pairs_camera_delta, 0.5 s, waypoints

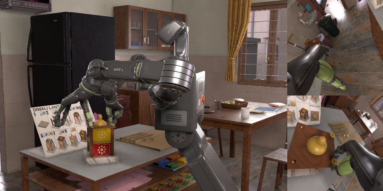R -168 148 1749, -1 99 13, 19 -12 97, 17, tips 11 30 124, 23 59 125, 6 64 125, -10 43 56, -22 42 51. L -242 102 1173, -1 99 13, 95 5 -31, 96, tips 15 12 123, 21 -106 124, 4 -106 125, -13 -107 122, -28 -104 102. Base. Camera 574, 1 -99 -12

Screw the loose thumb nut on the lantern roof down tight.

R: position x=+0 y=+0 z=+0 rotation rx=+0.0 ry=-29.2 rz=-3.7 grip=+14 thumb thumb_x=+1 thumb_y=-7 thumb_z=+0 index index_x=+0 index_y=+10 index_z=+0 middle middle_x=+0 middle_y=+7 middle_z=+0 ring ring_x=+0 ring_y=-1 ring_z=+2 little little_x=+1 little_y=-1 little_z=+1 | L: position x=+0 y=-1 z=+0 rotation rx=-0.3 ry=+0.0 rz=-0.3 | base forward=+0 left=+0 turn_left=+0.0
